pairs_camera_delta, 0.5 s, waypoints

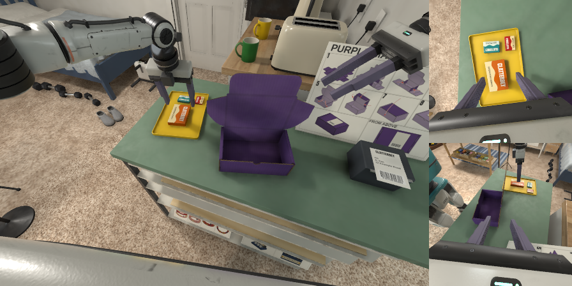R 308 -148 452, -70 43 56, 6 -75 66, 55. L -129 -155 645, 3 44 90, 99 10 -8, 86. Base. Head 8 52. Camera 498, 0 -62 -79

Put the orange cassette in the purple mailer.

R: position x=-46 y=-1 z=+1 rotation rx=+0.0 ry=-3.0 rz=-3.3 | L: position x=-53 y=+26 z=-21 rotation rx=-0.3 ry=-2.6 rz=-3.3 | base forward=+21 left=-2 turn_left=-4.7
